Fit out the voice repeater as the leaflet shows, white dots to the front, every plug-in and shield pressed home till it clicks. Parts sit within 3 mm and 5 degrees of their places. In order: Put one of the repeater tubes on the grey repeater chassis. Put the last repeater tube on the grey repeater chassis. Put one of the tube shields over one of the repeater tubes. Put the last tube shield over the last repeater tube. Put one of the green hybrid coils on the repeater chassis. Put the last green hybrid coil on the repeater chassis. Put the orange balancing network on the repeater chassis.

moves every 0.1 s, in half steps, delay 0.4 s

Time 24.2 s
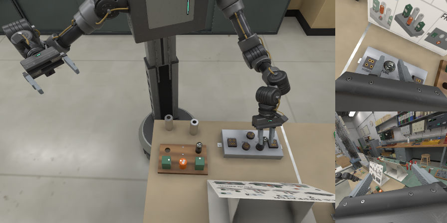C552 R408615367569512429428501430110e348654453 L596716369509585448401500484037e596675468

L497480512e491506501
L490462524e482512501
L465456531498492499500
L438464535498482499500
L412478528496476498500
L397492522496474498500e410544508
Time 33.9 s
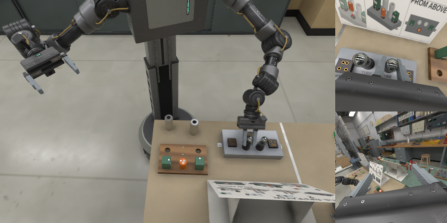C552 R408615367569512429428501430110e348654453 L579723369496576436400500506028e616657467

L497494501500500500510
L499494502500500500509
hold
L501500503
hold
hold
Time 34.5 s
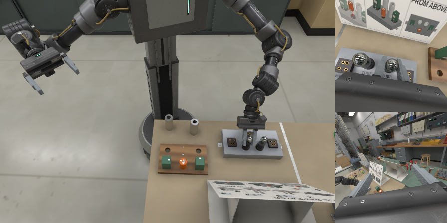C552 R409615367569512429428501430110e348654453 L579723369496576436400500506031e616657468

hold
hold
hold
L501480518
L500460537500502500500
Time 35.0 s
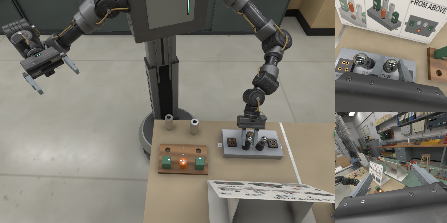C552 R408615367569512429428501430110e348654453 L579722369496576436400500506037e616656467

L488444556500506500500
L466442566500512500500
L435454566500518500500
L409474562500522500500
L394490557502524501500
L389496553502526501527
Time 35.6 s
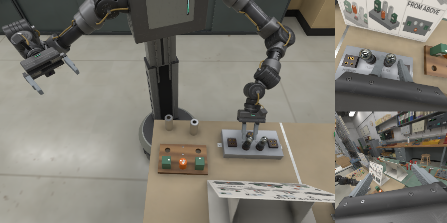C552 R408615367570512429429501430110e348654453 L578716376495577436400500508037e621654472

L388498549502526501500
L389502549500524500500
L389504549500524500500
L386508550500526500500
L386508545500526500500
